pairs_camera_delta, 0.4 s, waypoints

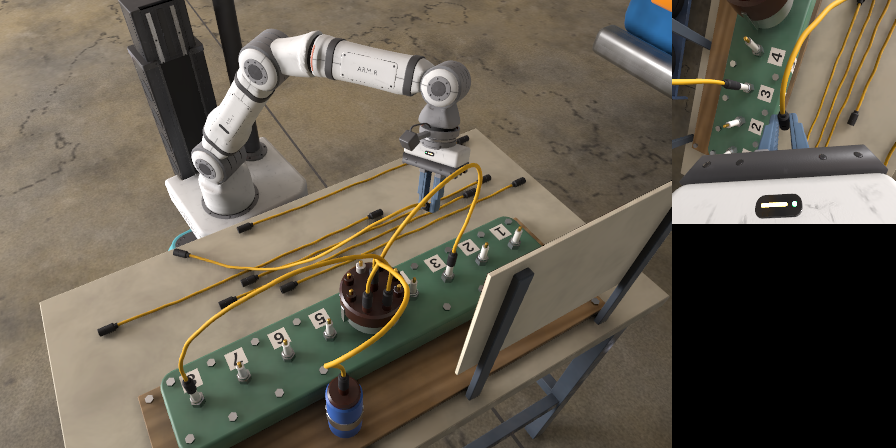R 176 -39 971, -4 88 48, -76 -33 55, 15. Base. Camera 867, -3 -65 -76

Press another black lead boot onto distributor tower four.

position x=-40 y=+52 z=-99 rotation rx=-18.4 ry=-17.8 rz=+3.0 grip=-14 | base forward=+0 left=+0 turn_left=+0.0
